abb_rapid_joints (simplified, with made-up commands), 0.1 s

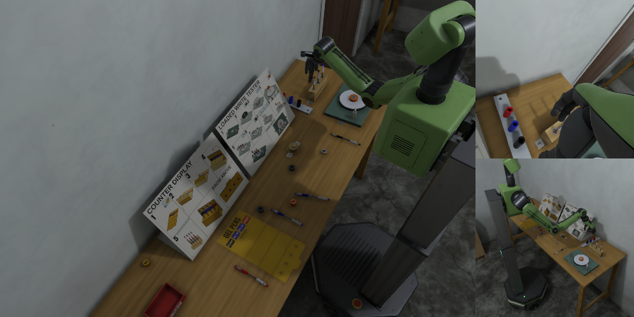R joints 35 16 81 -91 46, 627 -310 203, 0 22 -98, 65 -74 -16, 59, tips 15 10 125, 24 84 125, 6 84 125, -10 40 66. Torso joints 820. Base. Camera -90 752 1294, 48 -37 -80, -72 -68 -11
MoveAbsJ [34.6,16.0,80.7,-90.7,45.6], v10, fine, tool0;
g_MoveTo 58.7;
Set_thumb [15.1,10.2,124.6];
Set_index [24.0,83.9,125.1];
Set_middle [5.9,83.9,125.2];
Set_ring [-10.1,40.2,65.9];
Set_torso [820.0];
Set_base [0.0,0.0,0.0];

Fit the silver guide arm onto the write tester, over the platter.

MoveAbsJ [42.8,14.4,68.8,-86.0,43.2], v500, fine, tool0;
g_MoveTo 58.8;
Set_thumb [15.2,9.9,124.3];
Set_index [24.0,84.4,125.1];
Set_middle [6.0,84.0,125.2];
Set_ring [-10.0,40.2,66.0];
